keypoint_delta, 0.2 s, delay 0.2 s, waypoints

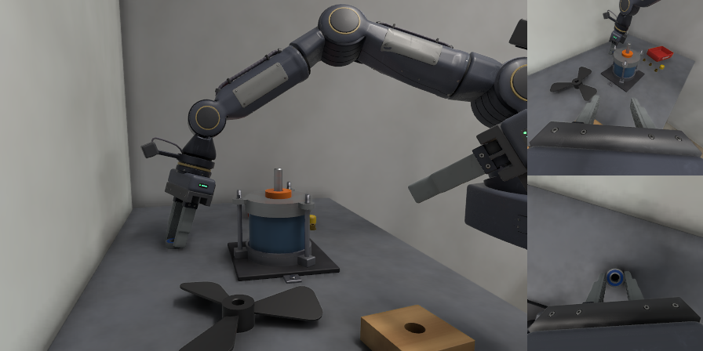R -162 220 681, -26 95 -17, -55 0 84, 32. L 187 78 420, -64 53 55, 65 0 76, 56. Base. Camera 235, 0 15 99, 100 1 0

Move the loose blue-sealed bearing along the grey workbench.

R499428499484500529519500476 L500500500497500496503500503
